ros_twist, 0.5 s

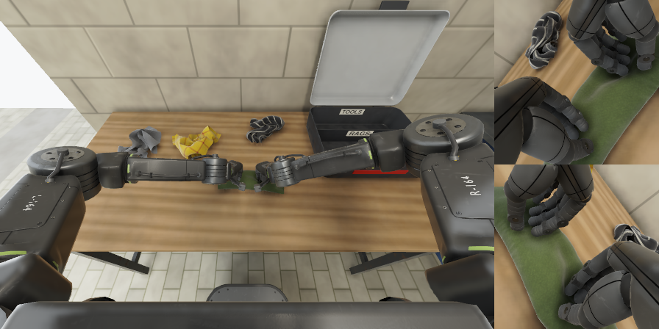R 495 -54 32, 0 0 -100, 93 38 0, 9, tips 13 28 105, 17 50 106, 3 50 105, -11 51 102, -23 52 92. L 498 39 34, 0 0 -100, -93 37 0, 7, tips 12 -29 104, 17 -49 105, 3 -48 105, -10 -50 102, -23 -52 92. Base. Head 0 52. Camera 128 0 603, 61 0 -79, 0 -100 0

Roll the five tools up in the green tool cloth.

right_twist: {linear: {x: 0.020, y: 0.001, z: 0.002}, angular: {x: 0.00, y: 0.01, z: 0.00}}
right_gripper: {position: 0.007}
right_thumb: {thumb_x: 0.000, thumb_y: 0.002, thumb_z: -0.001}
right_index: {index_x: 0.000, index_y: 0.000, index_z: 0.000}
right_middle: {middle_x: 0.000, middle_y: 0.000, middle_z: 0.000}
right_ring: {ring_x: 0.000, ring_y: 0.000, ring_z: 0.000}
right_little: {little_x: 0.000, little_y: 0.000, little_z: 0.000}
left_twist: {linear: {x: 0.018, y: -0.001, z: -0.001}, angular: {x: 0.00, y: 0.00, z: 0.00}}
left_gripper: {position: 0.009}
left_thumb: {thumb_x: 0.000, thumb_y: 0.000, thumb_z: 0.000}
left_index: {index_x: 0.000, index_y: 0.000, index_z: 0.000}
left_middle: {middle_x: 0.000, middle_y: -0.003, middle_z: 0.000}
left_ring: {ring_x: 0.000, ring_y: 0.000, ring_z: 0.000}
left_little: {little_x: 0.000, little_y: 0.000, little_z: 0.000}
cmd_vel: {linear: {x: 0.000, y: 0.000}, angular: {z: 0.000}}
head: {pan: 0.00, tilt: 0.00}
